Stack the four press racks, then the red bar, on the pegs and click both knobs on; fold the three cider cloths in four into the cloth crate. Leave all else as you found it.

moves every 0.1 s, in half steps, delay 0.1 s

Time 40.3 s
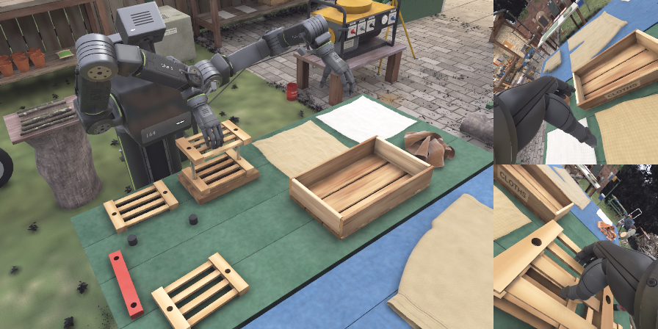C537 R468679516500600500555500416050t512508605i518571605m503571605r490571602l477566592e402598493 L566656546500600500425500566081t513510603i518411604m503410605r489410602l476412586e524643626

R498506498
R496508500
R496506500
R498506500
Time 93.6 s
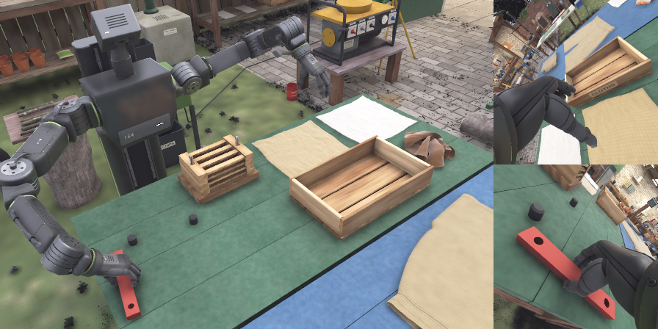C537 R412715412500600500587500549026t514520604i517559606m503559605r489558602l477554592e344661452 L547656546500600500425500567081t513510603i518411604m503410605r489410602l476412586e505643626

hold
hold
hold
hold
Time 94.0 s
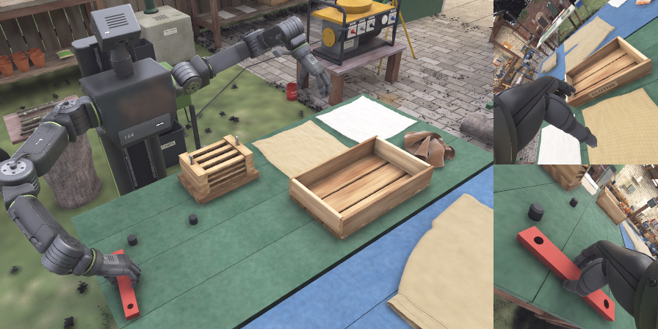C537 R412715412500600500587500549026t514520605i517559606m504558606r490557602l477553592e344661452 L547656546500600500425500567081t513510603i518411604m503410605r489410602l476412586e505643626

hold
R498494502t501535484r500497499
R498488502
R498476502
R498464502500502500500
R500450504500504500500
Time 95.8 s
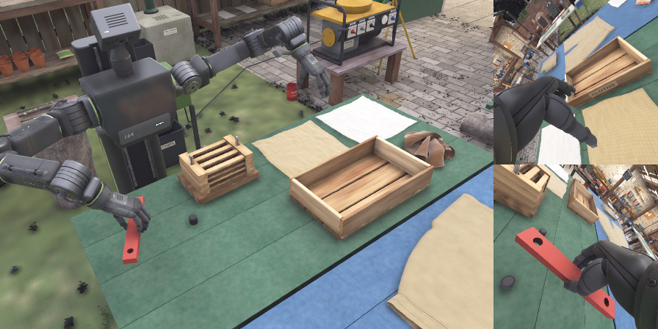C537 R424681432499600500599501513026t513520604i517559606m504558606r490558602l477553592e334643456 L547656546500600500425500567081t513510603i518411604m503410605r489410602l476412586e505643626

R554468581500534498500e520454507
R554472583500534498500e528454507
R554476585500534500500
R552480585502534500500
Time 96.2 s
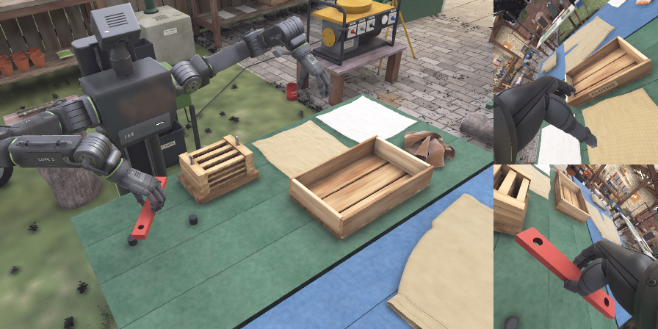C537 R434676446500600500600500492026t513520604i517559606m504559606r490558602l477553592e338635458 L547656546500600500425500567081t513510603i518411604m503410605r489410602l476412586e505643626

R550484584502534498500
R546488582500534498500
R544492582500534498500e557446517
R540494582500534498500e561446521
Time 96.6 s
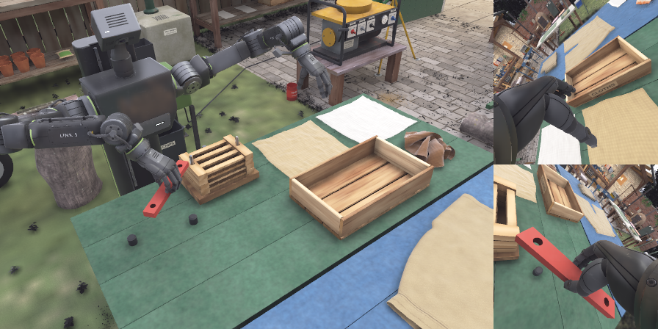C537 R443674461500600500596500472026t512520604i517559606m504559606r490559602l477553592e346626460 L548656546500600500425500567081t513510603i518411604m503410605r489410602l476412586e505643626

R538496584500534498500e569446525
R536496584502534500500e573450530
R536496586502534500500e578450536
R536496586500534500500
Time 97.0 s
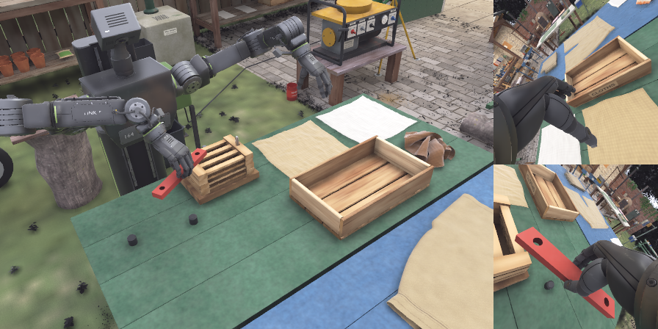C537 R450673475500600500589500454026t512520604i517559606m504559606r490559602l477553592e359617465 L548656546500600500425500567081t513510603i518411604m503410605r489410602l476412586e505643626

R534496588500534498500
R534496590500532498500
R534498588500534498500
R534498588500534500500e587466568
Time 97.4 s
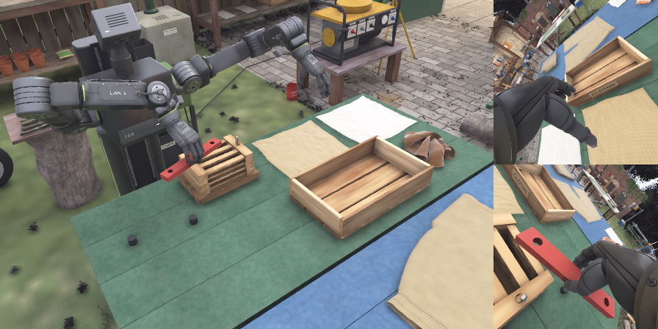C537 R456673490500600500577500437026t512520604i517559606m504559606r490559602l477553592e373609473 L548656546500600500425500567081t513510603i518411604m503410605r489410602l476412586e505643626

R534498588500534500500e586468576
R536500590502530500500e582468586
R536504590502526498500
R530510576500522498500e573500562
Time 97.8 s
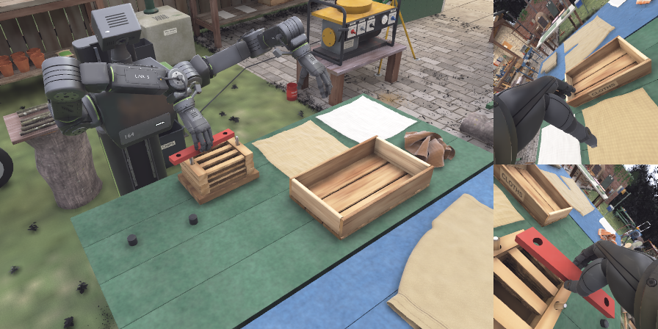C537 R463673506500600500564500423026t512520604i517559606m504559606r490559602l477553592e388604487 L548656546500600500425500567081t513510603i518411604m503410605r489410602l476412586e505643626

R523518557500518500500e564522533
R514524535e550534506
R507528518e536532496
R502520508
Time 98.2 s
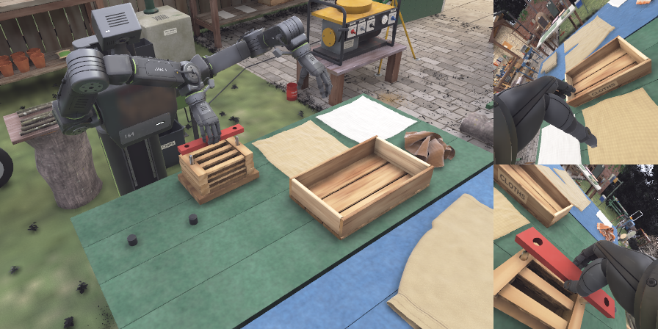C537 R467677515500600500556500417026t512520604i517559606m504559606r490559602l477553592e397608491 L548656546500600500425500567081t513510603i518411604m503410605r489410602l476412586e505643626

R498510504500500498500
hold
hold
hold
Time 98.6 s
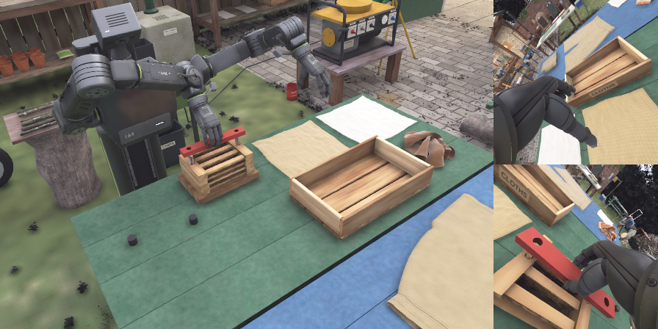C537 R468679516500600500556500417026t512520604i517559606m504559606r490559602l477553592e398609491 L548656546500600500425500567081t513510603i518411604m503410605r489410602l476412586e505643626

Rt501534485m500487495
hold
R496498500
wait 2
R496498500498498500500
R498500498498494500500
R498504498498492500500
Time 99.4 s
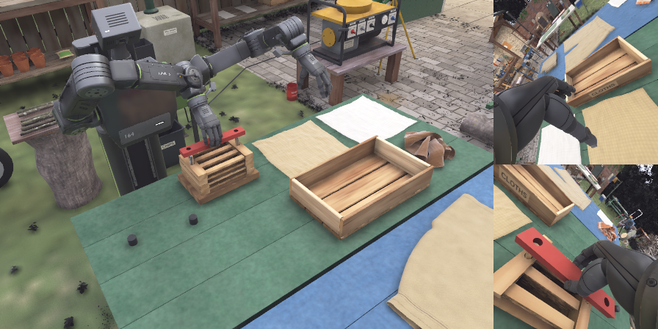C537 R468679516500600499557499418026t512520604i517559606m503558606r490559602l477553592e398609490 L548656546500600500425500567081t513510603i518411604m503410605r489410602l476412586e505643626

R498506500498494500500e504514490
R498508500e509520488
R498508502e511522484
R498508500e509518488
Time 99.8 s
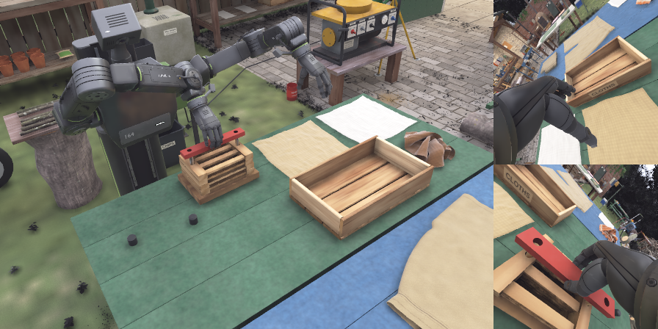C537 R468680515500600499559499419026t512520604i517559606m503558606r490559602l477553592e398611488 L548656546500600500425500567081t513510603i518411604m503410605r489410602l476412586e505643626

R498506502e508512492
R496508502
R496508502
R496510500
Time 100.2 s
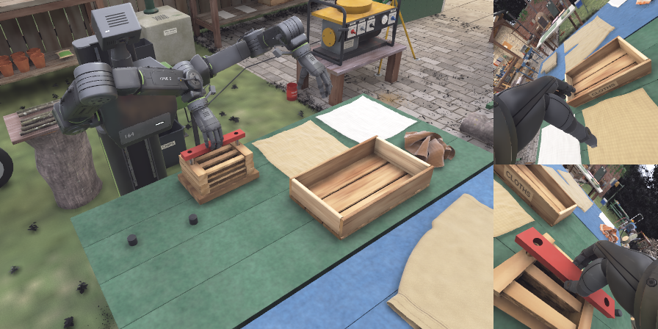C537 R468682515500600499559499419026t512520604i517559606m503558606r490559602l477553592e399613487 L548656546500600500425500567081t513510603i518411604m503410605r489410602l476412586e505643626

R498510500
R498510500
R498510500
R496510500
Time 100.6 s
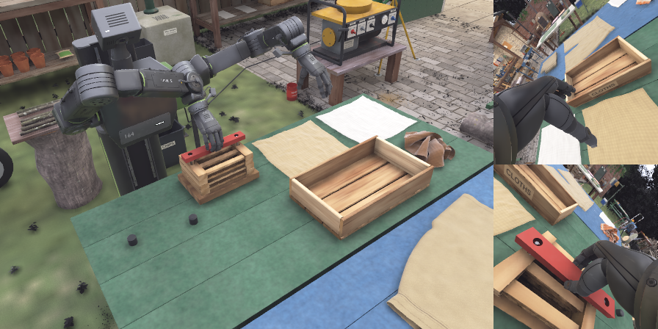C537 R468684515500600499559499419026t512520604i517559606m503558606r490559602l477553592e400614487 L548656546500600500425500567081t513510603i518411604m503410605r489410602l476412586e505643626

R496510500
R498512500
R498512500
R498510502
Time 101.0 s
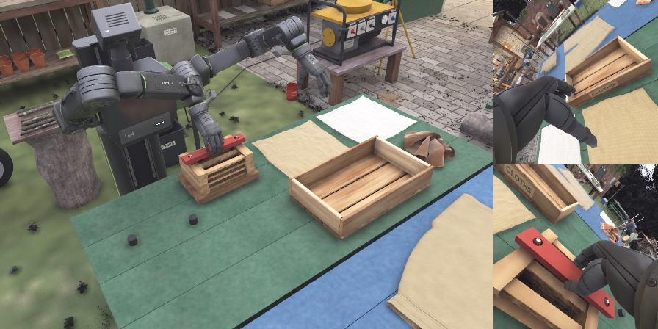C537 R468686515500600499559499419026t512520604i517559606m503558606r490559602l477553592e401615487 L548656546500600500425500567081t513510603i518411604m503410605r489410602l476412586e505643626

R496510502e506514494
R496510502e506520490
R498510500e509524486
R498508500e509520488
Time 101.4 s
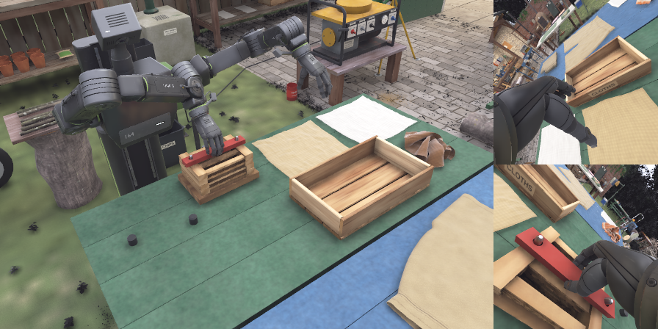C537 R468688515500600499559499419026t512520604i517559606m503558606r490559602l477553592e402618486 L548656546500600500425500567081t513510603i518411604m503410605r489410602l476412586e505643626

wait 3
Rt500527490i500484495m500490496r500497499
R496498500t500510498i501494499m500496499r500499500
Rt500499500i500501500m500501500r500501500l500501500
R498496500t500499500r500501500l500502500
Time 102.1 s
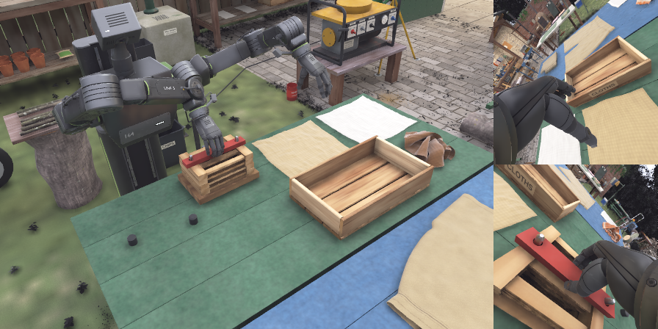C537 R468689515500600499559499419027t512519604i517559606m503559606r489559602l477553592e402619485 L548656546500600500425500567081t513510603i518411604m503410605r489410602l476412586e505643626

R498498500t500499500i499502500m500502500r500502500l500503500
Rt500499500i500502500m500502500r500503500l500503500
Rt500495500i500506500m500506500r500506500l500507500
Rt500490500i500510500m500510500r500511500l499515500
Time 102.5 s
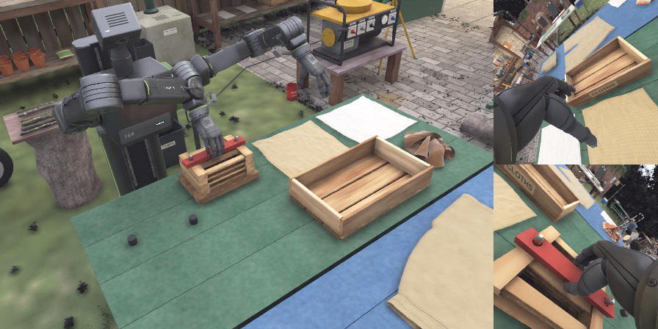C537 R468688515500600499559499419032t512517605i517562606m503561606r489562602l477556592e402619485 L548656546500600500425500567081t513510603i518411604m503410605r489410602l476412586e505643626

Rt500491500i501508500l500513500
Rt500495500m500505500r500505500l501508499
Ri501501500l501504499
R496494500t501498500i500502500m501502500r500501500l501503500
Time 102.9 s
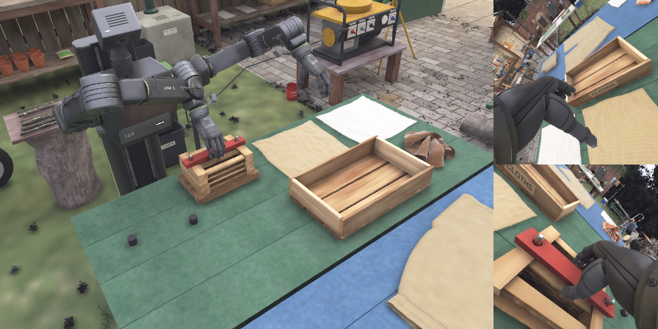C537 R468688515500600499559499419050t512508605i518570606m503570606r489571602l477570592e402619485 L548656546500600500425500567081t513510603i518411604m503410605r489410602l476412586e505643626

R496484500t501499500
R498474502t500496500i500505500m500505500r500505500l501503500
R498464502t500496500e490482508
R498456498t500494500i500505500m500505500r500506500l500504499e484478507
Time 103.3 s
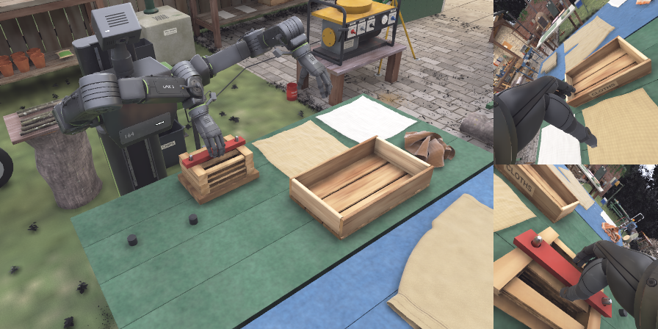C537 R468686515500600499559499419055t513506605i518573606m503573606r489574602l477574592e401617485 L548656546500600500425500567081t513510603i518411604m503410605r489410602l476412586e505643626

R498452492500498500500t500495500i500504500m500504500r500505500l499505498e480478501
R501452480502494500500t500494500i500505500m500505500r500505500l499506498e472476497
R504452462502492500500t500495500i500505500m500505500r500505500l499506498e462466498
R505456444502492500500t500495500i500506500m500506500r500505500l500505498e454458502
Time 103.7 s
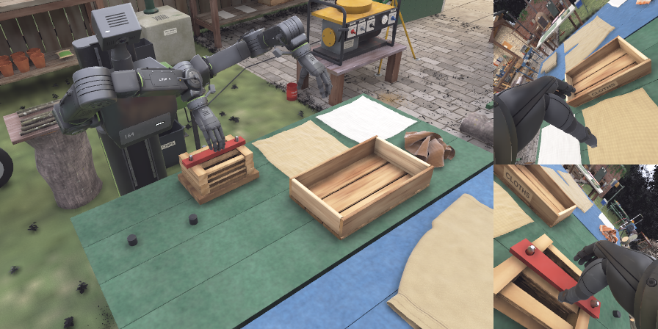C537 R468678513500600499560499420067t512499605i518579606m503579606r489580602l477580590e396612485 L548656546500600500425500567081t513510603i518411604m503410605r489410602l476412586e505643626

R503464434502492500500t500495499i500505499m500506499r500505500l500504498e452462500
R496476426500488500500t500495499i500505499m500506499r500506500l500504498e451480480
R484490417500482500500t500496499e446500457
R474500413500480500500t500496499i500504499m500504500r500504500l500503498
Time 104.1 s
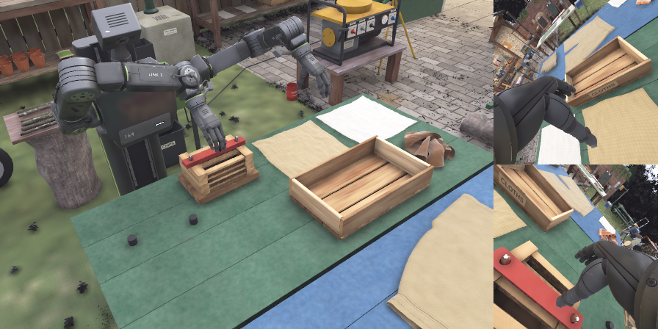C537 R469672502500600500565500424080t512493604i518586605m503586605r489587602l476585587e387608482 L548656546500600500425500567081t513510603i518411604m503410605r489410602l476412586e505643626

R466508414500480500500
R465510426500484498500m500502500r500502500l500502499
R469510440500488498500
R478508459500492500500t500499500
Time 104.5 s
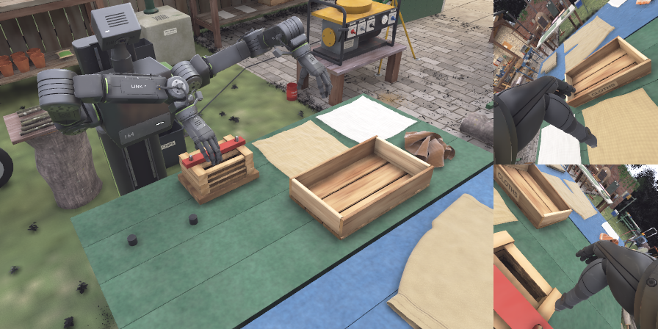C537 R464674488500600501573500432081t512490603i518589604m503589605r489590602l477586587e377612473 L547656546500600500425500567081t513510603i518411604m503410605r489410602l476412586e505643626

hold
R492502492
R496500500
hold
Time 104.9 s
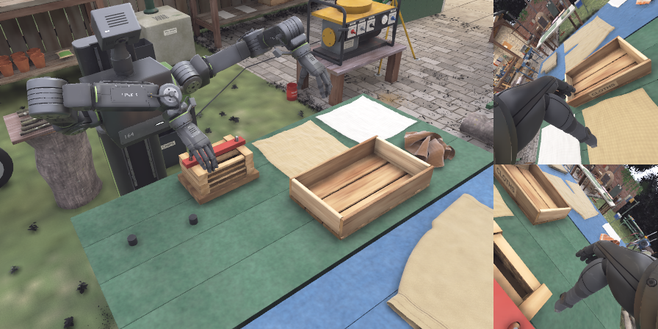C537 R462675484500600500575500434081t512489603i518589604m503589605r489590602l476588586e375613471 L548656546500600500425500567081t513510603i518411604m503410605r489410602l476412586e505643626

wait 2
Rr500498500
Ri501500500m501500500r500483501l501494503
Ri502500500r501456490l503470505
Rm502500500r502447465l506449489
